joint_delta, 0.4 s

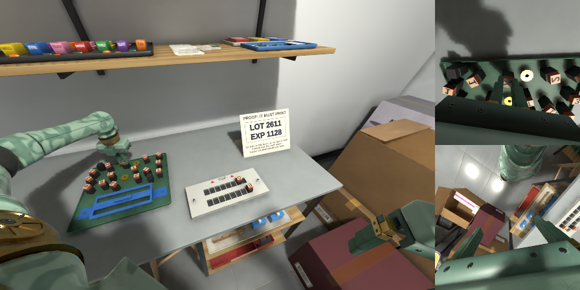R joints 109 55 -80 138 -114 121 -137, 328 -199 1057, -1 0 -100, 0 100 0, 110. L joints 33 80 -36 72 112 -92 -136, 391 637 848, -1 0 -100, 49 -87 0, 17. Torso joints 299. Base. Head 26 40. Camera 158 37 1344, 69 33 -64, 43 -90 0

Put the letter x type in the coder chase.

L523532512530538444534483 B500500500 E499500
